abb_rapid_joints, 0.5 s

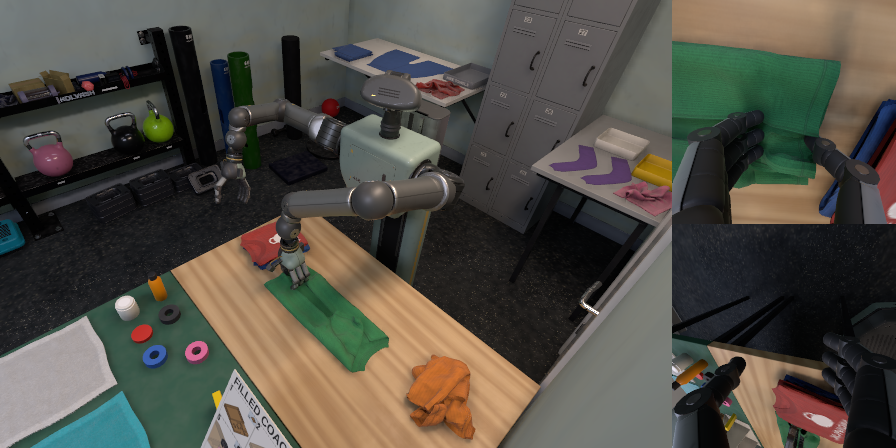R joints 122 103 -107 124 -81 3 -64, 416 -457 900, 37 17 -91, -93 7 -37, 89, tips 0 -54 145, 23 52 147, 0 52 147, -23 53 147. L joints 113 1 -119 100 -57 18 -84, 465 -37 822, -1 -1 -100, -3 -100 1, 46, tips 0 33 145, 23 -31 147, 0 -30 146, -23 -31 146. Torso joints 624. Base. Camera 994 647 1824, -55 -51 -66, -70 71 3
T_ROB_R: MoveAbsJ [121.9,102.6,-106.6,124.5,-81.4,3.1,-64.1], vmax, fine, tool0;
T_ROB_R: g_MoveTo 88.9;
T_ROB_R: Set_thumb [0.0,-54.2,145.4];
T_ROB_R: Set_index [23.0,52.4,147.0];
T_ROB_R: Set_middle [0.0,52.4,146.8];
T_ROB_R: Set_ring [-23.0,52.6,147.0];
T_ROB_L: MoveAbsJ [113.2,1.4,-119.5,99.7,-57.2,18.5,-84.1], vmax, fine, tool0;
T_ROB_L: g_MoveTo 45.5;
T_ROB_L: Set_thumb [0.0,32.8,144.9];
T_ROB_L: Set_index [23.0,-31.1,146.6];
T_ROB_L: Set_middle [0.0,-30.5,146.4];
T_ROB_L: Set_ring [-23.0,-30.9,146.4];
Set_torso [624.4];
Set_base [0.0,0.0,0.0];

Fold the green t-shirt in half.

T_ROB_R: MoveAbsJ [121.9,102.6,-106.7,124.4,-81.4,3.1,-64.1], vmax, fine, tool0;
T_ROB_R: g_MoveTo 89.5;
T_ROB_R: Set_thumb [0.0,-54.6,145.3];
T_ROB_R: Set_index [23.0,52.8,146.9];
T_ROB_R: Set_middle [0.0,52.7,146.8];
T_ROB_R: Set_ring [-23.0,53.0,146.9];
T_ROB_L: MoveAbsJ [112.8,1.3,-119.7,99.7,-57.0,18.1,-84.2], vmax, fine, tool0;
T_ROB_L: Set_thumb [0.0,31.8,144.9];
T_ROB_L: Set_index [23.0,-30.0,146.4];
T_ROB_L: Set_middle [0.0,-30.2,146.0];
T_ROB_L: Set_ring [-23.0,-31.6,146.5];
